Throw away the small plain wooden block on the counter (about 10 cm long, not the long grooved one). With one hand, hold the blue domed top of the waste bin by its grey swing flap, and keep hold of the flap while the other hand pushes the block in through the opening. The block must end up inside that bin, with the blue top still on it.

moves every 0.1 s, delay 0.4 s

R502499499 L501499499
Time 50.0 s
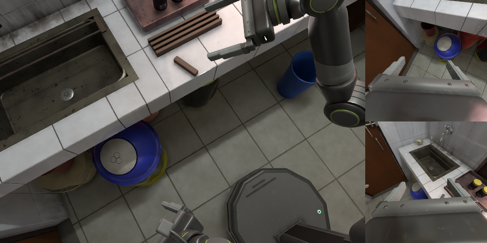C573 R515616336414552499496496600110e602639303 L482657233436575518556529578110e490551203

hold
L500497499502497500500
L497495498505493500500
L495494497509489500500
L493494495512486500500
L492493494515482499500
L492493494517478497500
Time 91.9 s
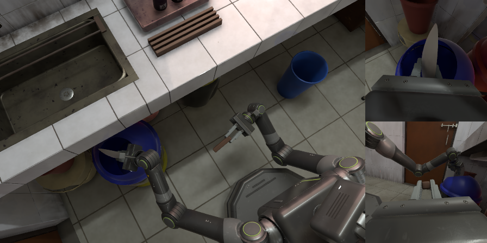C573 R552778311431488429432478570021e631819300 L427783293425565516518496598022e493788229

L511495500500500503500
L515495501500500504500
L517496502500501504500
L517496501499501504500
L517496501499500504500
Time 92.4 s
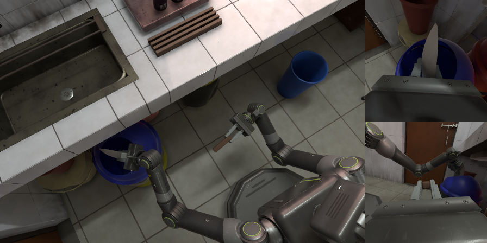C573 R552778311431488429432478570021e631819300 L428783293424563516518496598022e493789229

L518496502500500504500
R500499500 L517497502500501504500
R496498502501501501500 L517497502500501504500
R491496506 L517497502500501504500
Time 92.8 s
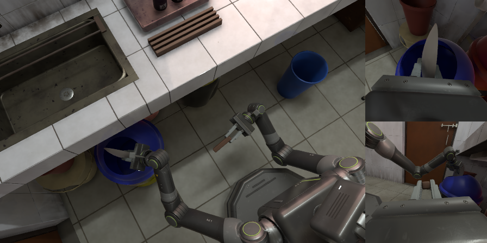C573 R552778311431488429432478570021e631819300 L435781293421559516518498598022e496793230

R483493511503502501500 L518498502500500504500
R475489516504503502500 L518498502500500504500
R467486520505504503500 L517499502499501504500
R463483523507505503500 L516499502499501504500
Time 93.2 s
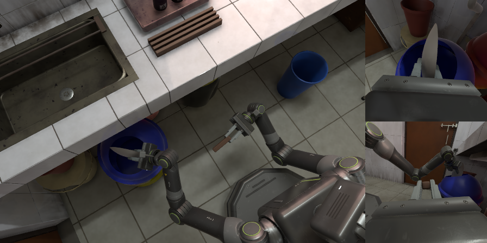C573 R551778312431488429432477570021e630818301 L442780294417554515518500598021e500798232

R462481524508505502500 L517499502500501503500
R462480523508506502500 L517499502500501503500
R463479522509506502500 L518500502500500504500
R463478521509507502500 L518500502500500504500
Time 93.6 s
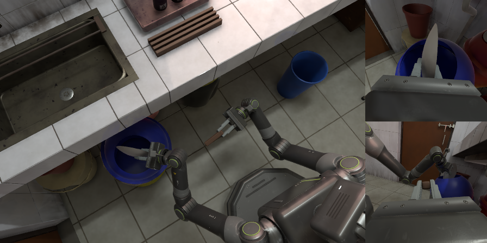C573 R543775317429489430435472571021e624812308 L449779294414549515517501598021e506803235

R463477520510507502500 L517500502500501503500
R463477517510506502500 L517501502499501503500
R464481509509505501500 L517501502499501503500
R465488499507504499500 L517501503500501503500
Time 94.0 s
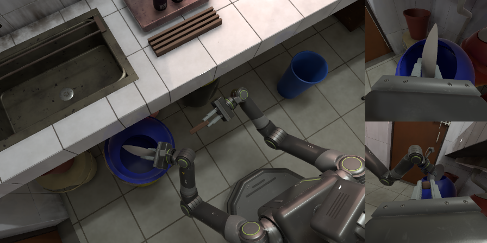C573 R524766329424496435441460571021e615797319 L457778295411543515517503598021e514808239

R466496487505502498500 L517501502500501504500
R466502479503500497500 L517502502499500504500
R468507473503499496500 L515502502499500503500
R472510470503499495500 L513502502500501502500
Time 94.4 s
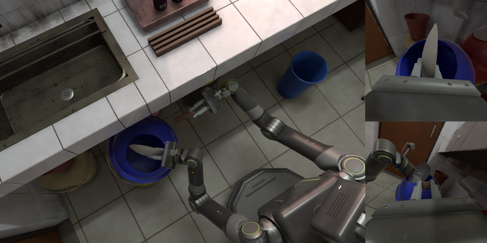C573 R507757336419503441448449569021e606780326 L464778296408537514517505598021e523814243

R477511471503499495500 L509501502500501501500
R482510474503499495500 L506501502
R489508482503499496500
R495505489
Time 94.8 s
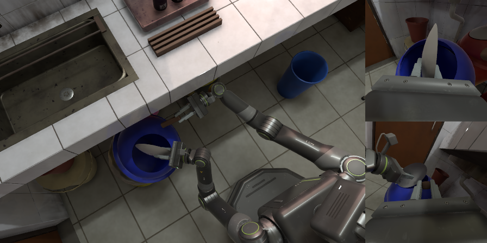C573 R492758328420510441446448566021e597768322 L471778296406531514517506598021e535818246

R499502495
hold
R502499499
hold
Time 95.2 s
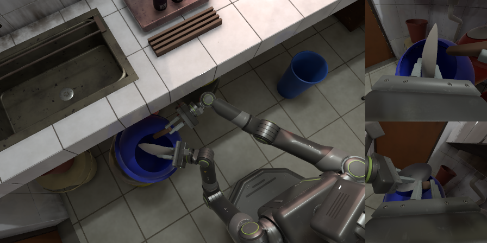C573 R483762317422518441441449563021e591761316 L473779296406529514517506598021e540820247

hold
hold
hold
R502498500
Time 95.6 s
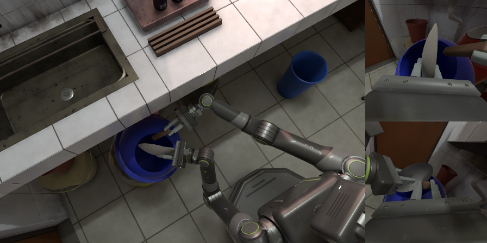C573 R483763316422518441441449562021e591761315 L473779297406530514517506598021e540820247

R503498501
hold
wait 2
R501502498500500499500
R500506496501500499500
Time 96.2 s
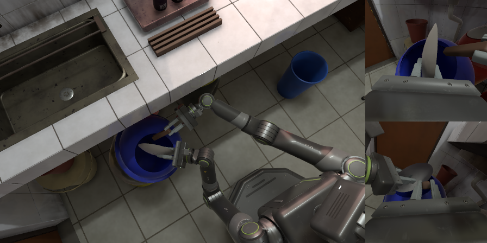C573 R483763316422518441441449562021e591761315 L473779297406530514517506598021e540820247

R498510494
R498513493501500499500
R498514493502500498500
R498514493
R499513494501501499500
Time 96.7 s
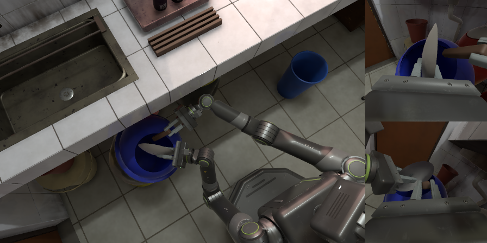C573 R483765315422520441440449562021e591761315 L473779297406530514517506598021e540820247

R500511495501501499500
R500510495501500499500
R500510495502500499500
R501510495
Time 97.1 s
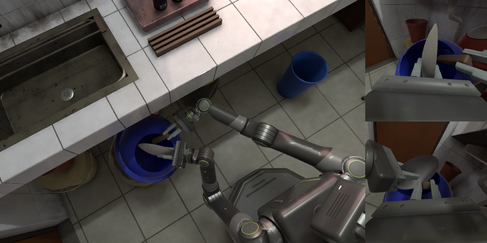C573 R481771312422522441439449561021e590761313 L473779296406530514517506598021e540820247

R501509495
R501507496501501499500
R501505498501501499517
R501502499500500500500
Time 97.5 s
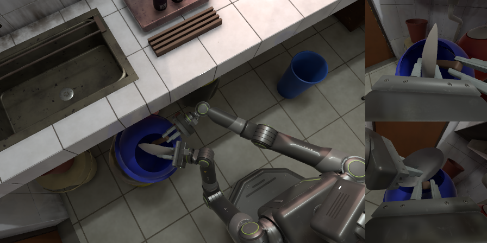C573 R480777311422525442439449560021e589763312 L473779297406530514517506598021e540820247

hold
hold
hold
hold
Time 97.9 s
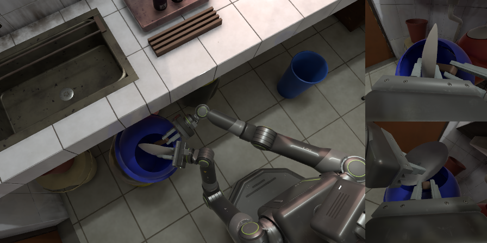C573 R480780310422526443439449560021e589765310 L473779297406530514517506598021e540820247

hold
hold
hold
hold
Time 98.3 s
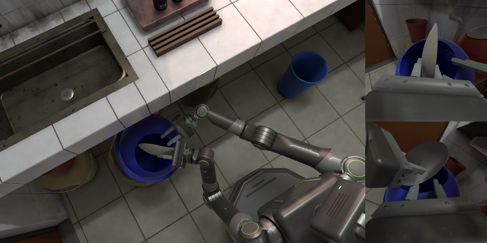C573 R480780310422526443439449560038e589764310 L473779297406530514517506598021e540820247

R502499499
hold
hold
hold
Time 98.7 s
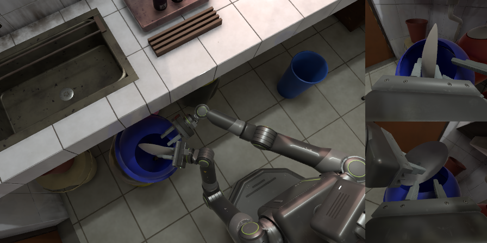C573 R480780310422526443439449560038e589764310 L473779297406530514517506598021e540820247

R505498501
R509498504
R515497510
R520496513
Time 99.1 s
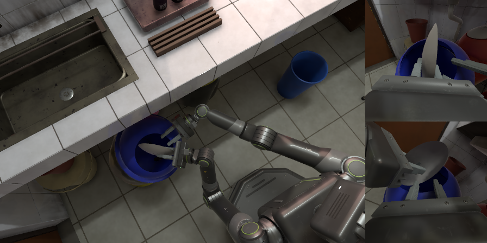C573 R480780310422526443439449560038e589764310 L473779297406530514517506598021e540820247

R523496515
R524496516500500500540
R525497519500500500540 L499501500
R526496522500499501540 L496500500
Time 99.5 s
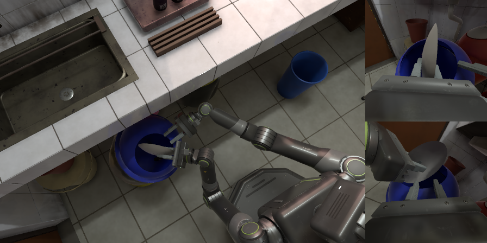C573 R484779313422526443439449561038e592770311 L473779297406530514517506598021e540820247

R529496527500499501540 L492500500500501497500
R531497531500500500540 L488500499500501496500
R531497533500500500540 L485500499500500496500
R528497531500500500540 L483500499500500495500
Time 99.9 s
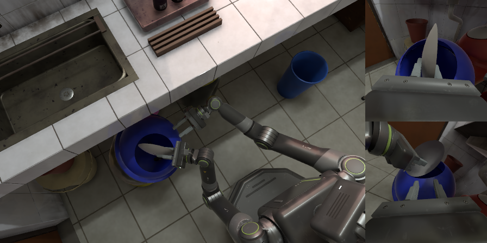C573 R495778321422526443439449561038e597780314 L473779296406530514517506598021e539820247

R521498523500500500532 L481500499501500495500
R514498514 L481500498501501495500
R507498506 L481501498500501495500
L481501498500500495500
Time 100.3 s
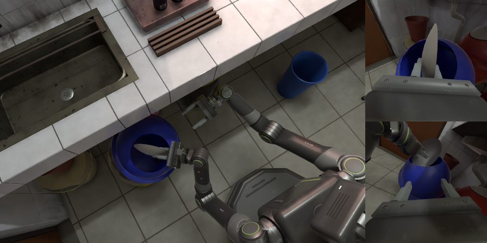C573 R506777333422526443439449560078e605783322 L468778296407534514517506598021e530816245

L482501499501500495500
L482501499501501495500
L481502498500501495500
L481502498500500495500
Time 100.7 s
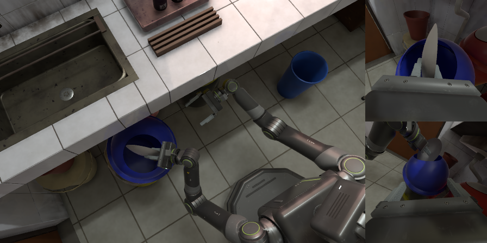C573 R513777340422526443439449560110e609784326 L459778295410542515518504598021e517810240

L482502499501500496500
L483502499501501496500
L482503498501501496500
L482503498501500495500
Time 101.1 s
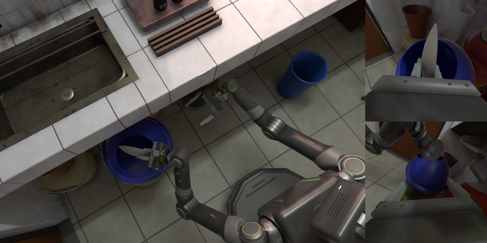C573 R513777340422526443439449560110e609784326 L450779295414548515518502598021e508804236

L483503499501500495500
L485502499500500496500
L486502499500501496500
L488502499501501497500
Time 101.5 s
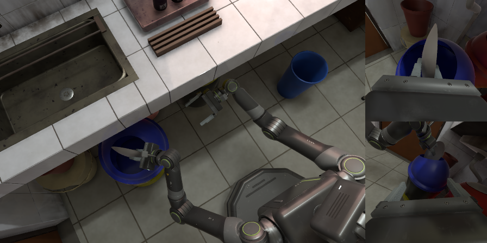C573 R513777340422526443439449560110e609784326 L442780294417554516518500598021e501798232

R501499500 L490501499501500497500
L491501499501500497500
L491501498
L490502498500500497500
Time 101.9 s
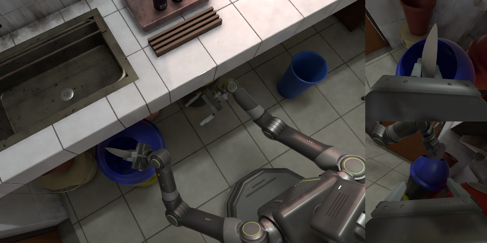C573 R513777340422526443439449560110e609784326 L435781293421559516518498598021e497793230

L491502499500500497500
L492502499500500497500
L495498499
L497497499
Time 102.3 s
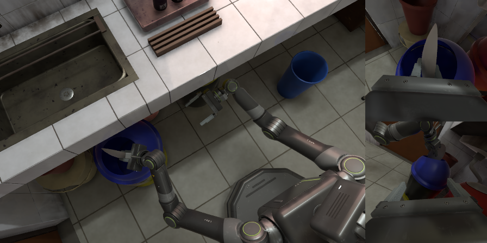C573 R513777340422526443439449560110e609783326 L431782293423562516518497598021e494791229

hold
hold
hold
L501497500500500501524
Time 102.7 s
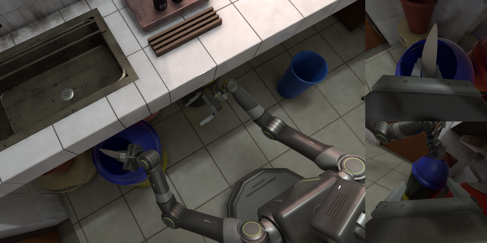C573 R512777340422526443439449560110e609783326 L427783293425564516518496598021e493788229

hold
hold
hold
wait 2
L501499499500500500540
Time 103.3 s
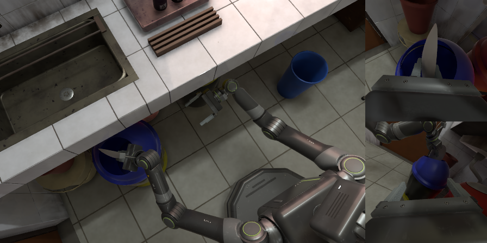C573 R512777340422526443439449560110e609783326 L427783293425565516518496598022e493788229

L503498499500502501500
L506496500500504502500
L509493500500507502500
L511491501500509503500
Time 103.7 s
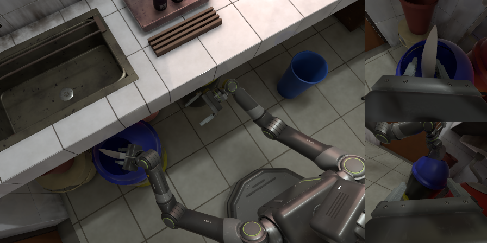C573 R512777340422526443439449560110e609783326 L427783293425564516518496598045e493788228

L510490506500511505500
L510490513500513505500
L509490519500514505500
L508490523500514505500
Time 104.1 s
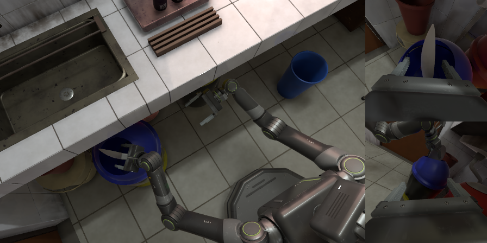C573 R513777340422526443439449560110e609783326 L429781293425563521524497597085e492788226

L507494524501510503500
L506498522501505502500
L504502518
L503506515
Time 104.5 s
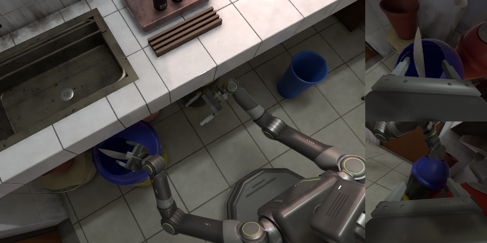C573 R513777340422526443439449560110e609783326 L433778298426557535542499591085e492789223

L503507511
L502506507
L502504503
L501503501
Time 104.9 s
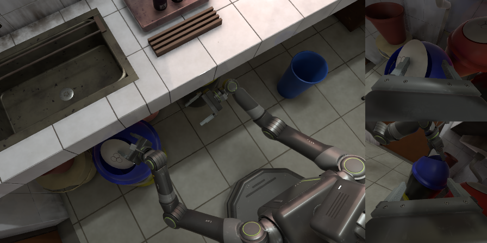C573 R513777340422526443439449560110e609783326 L435777308428554542551500586085e494791229

L501502501
L501502501
hold
hold
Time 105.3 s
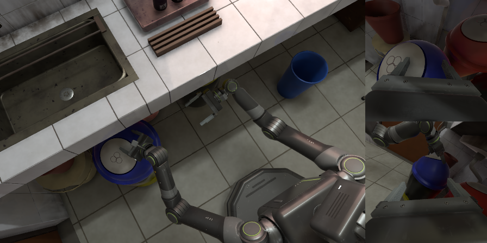C573 R513777340422526443439449560110e609783326 L436780311428554542551500586085e497793233

L503499497
L506496493500500499525
L508489487501500500500
L510482481501500502500
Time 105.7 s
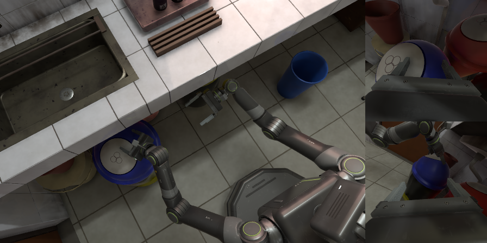C573 R513777340422526443439449560110e609783326 L436780312427554542551501586085e497793233

L509476474503500505500
L507474468504500508500
L504472465505500509500
L502473467505500509500
